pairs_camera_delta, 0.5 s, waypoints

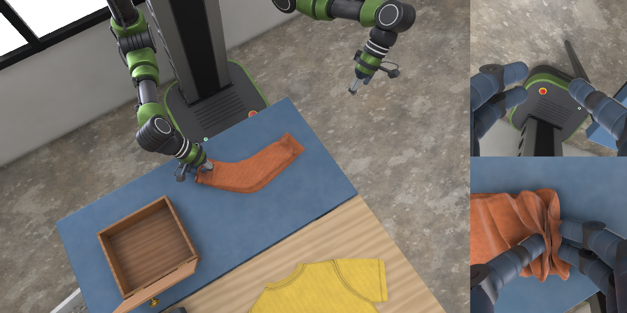R -109 39 1136, 15 38 91, -95 -18 23, 9, tips 0 -10 145, 12 17 146, -12 14 147. L 375 -217 1098, 7 36 93, -61 75 -24, 34, tips 0 26 146, 12 -25 146, -12 -25 146. Base. Camera 1882, -7 -36 -93

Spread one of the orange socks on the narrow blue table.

R: position x=+4 y=-2 z=-10 rotation rx=+0.1 ry=-0.1 rz=+0.0 grip=-9 thumb thumb_x=+0 thumb_y=+2 thumb_z=-1 index index_x=+0 index_y=-7 index_z=+1 middle middle_x=+0 middle_y=-7 middle_z=+0 | L: position x=+0 y=+0 z=+0 grip=+1 thumb thumb_x=+0 thumb_y=+0 thumb_z=+0 index index_x=+0 index_y=+0 index_z=+0 middle middle_x=+0 middle_y=+0 middle_z=+0 | base forward=+0 left=+0 turn_left=+0.0
